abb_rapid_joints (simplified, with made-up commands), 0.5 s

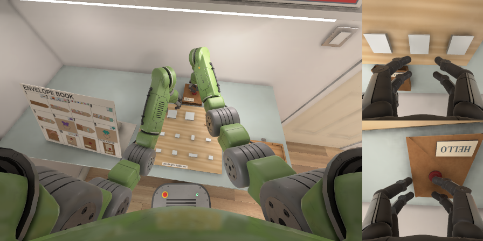R joints -12 38 21 45 133 116 70, 687 -110 48, 18 -12 -98, 16 98 -9, 40, tips 18 -28 147, 18 28 146, -18 27 147, -18 -28 147. L joints -18 5 39 79 125 138 46, 557 55 71, 25 -3 -97, 15 99 0, 48, tips 19 32 147, 18 -32 147, -18 -32 147, -18 32 147. Torso joints 681. Base. Head 0 60. Camera 100 0 690, 50 0 -87, 0 -100 0
T_ROB_R: MoveAbsJ [-11.8,38.0,20.7,44.9,132.6,116.0,70.2], v10, fine, tool0;
T_ROB_R: g_MoveTo 39.9;
T_ROB_R: Set_thumb [18.3,-28.2,146.6];
T_ROB_R: Set_index [18.4,27.7,145.9];
T_ROB_R: Set_middle [-18.4,27.5,146.6];
T_ROB_R: Set_ring [-18.4,-27.8,146.6];
T_ROB_L: MoveAbsJ [-18.0,4.8,38.9,78.7,124.9,137.8,46.1], v10, fine, tool0;
T_ROB_L: g_MoveTo 47.9;
T_ROB_L: Set_thumb [18.6,32.1,146.8];
T_ROB_L: Set_index [18.4,-31.8,146.9];
T_ROB_L: Set_middle [-18.4,-32.0,146.8];
T_ROB_L: Set_ring [-18.4,31.9,146.7];
Set_torso [680.7];
Set_base [0.0,0.0,0.0];
Set_head [-0.1,60.1];

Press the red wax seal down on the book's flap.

T_ROB_R: MoveAbsJ [-9.5,29.7,32.8,50.3,124.2,129.7,58.3], v150, fine, tool0;
T_ROB_R: g_MoveTo 40.2;
T_ROB_R: Set_thumb [18.3,-28.0,146.6];
T_ROB_R: Set_index [18.4,28.2,146.4];
T_ROB_R: Set_middle [-18.4,27.7,146.5];
T_ROB_R: Set_ring [-18.4,-28.2,146.5];
T_ROB_L: MoveAbsJ [-18.1,4.6,39.1,78.9,124.8,137.9,46.0], v10, fine, tool0;
T_ROB_L: g_MoveTo 48.6;
T_ROB_L: Set_thumb [19.2,32.3,146.8];
T_ROB_L: Set_index [18.4,-32.2,147.2];
T_ROB_L: Set_middle [-18.4,-31.7,146.2];
T_ROB_L: Set_ring [-18.4,31.8,146.2];
Set_base [0.0,0.1,0.0];
Set_head [0.0,60.1];
